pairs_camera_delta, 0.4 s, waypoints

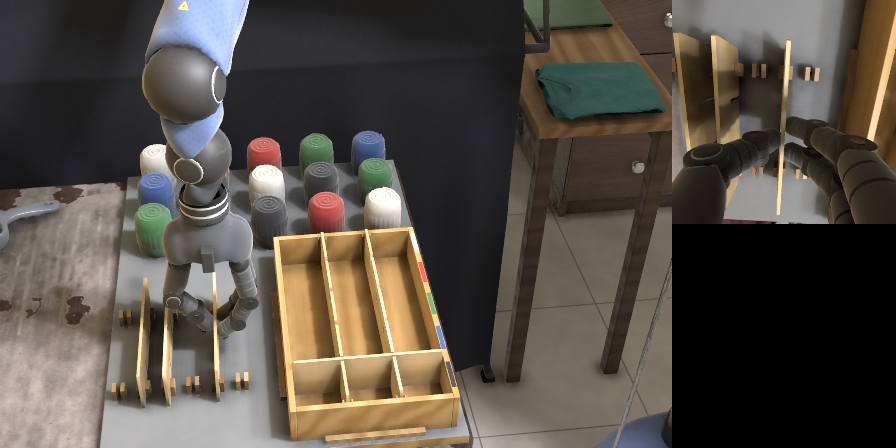R -160 125 1299, 0 78 62, 99 -7 9, 0, tips 0 -13 176, 15 9 178, -15 9 178. Camera 972, -1 -79 -61

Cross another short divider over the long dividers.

position x=-1 y=-5 z=-4 thumb thumb_x=+0 thumb_y=+23 thumb_z=-13 index index_x=+0 index_y=-16 index_z=-9 middle middle_x=+0 middle_y=-17 middle_z=-8
